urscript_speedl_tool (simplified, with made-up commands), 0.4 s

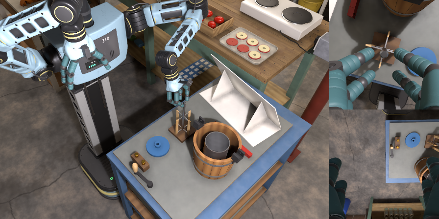R -242 607 649, 0 100 0, 75 0 66, 112, tips 19 -66 131, 19 66 131, -19 66 131, -19 -66 131. L 67 968 849, 29 94 -18, -55 1 -84, 25, tips 18 21 131, 19 -21 131, -19 -21 131, -19 20 131. Base. Camera 1199, 0 77 64, 100 0 0

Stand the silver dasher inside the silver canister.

right: speedl(in_tool([0.000, 0.000, 0.000, 0.00, 0.00, 0.00]), a=5)
right: rq_move(0)
right: set_thumb([0.000, 0.000, 0.000])
right: set_index([0.000, 0.000, 0.000])
right: set_middle([0.000, 0.000, 0.000])
right: set_ring([0.000, 0.000, 0.000])
left: speedl(in_tool([-0.005, 0.000, 0.015, -0.02, 0.00, 0.00]), a=5)
left: rq_move(196)
left: set_thumb([0.000, 0.000, 0.000])
left: set_index([0.000, 0.000, 0.000])
left: set_middle([0.000, 0.000, 0.000])
left: set_ring([0.000, 0.000, 0.000])
set_base([0.000, 0.000, 0.000])
